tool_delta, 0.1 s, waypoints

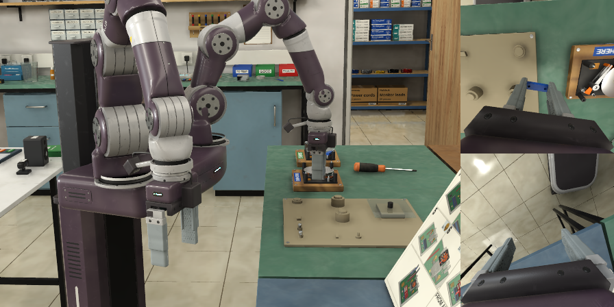R -101 390 965, 0 100 0, 41 0 91, 94. L 241 455 1654, 0 100 -1, 30 1 95, 41. Base. Camera 529, 0 23 97, 100 2 0

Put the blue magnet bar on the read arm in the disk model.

R500500500500500500500 L496534498499501504494 B500500500
